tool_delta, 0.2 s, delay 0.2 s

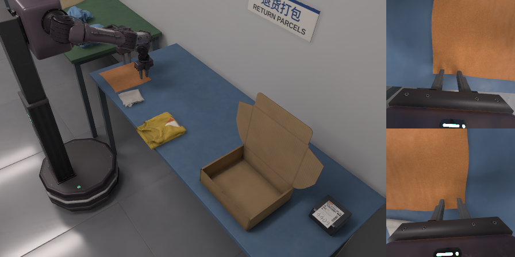R -271 1210 1703, -7 100 6, 78 2 62, 30. L -403 1217 1872, 4 99 -10, -79 -3 -61, 30. Base. Camera 2042, 2 70 71, 100 -4 0

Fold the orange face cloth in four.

R499501502 L500500500
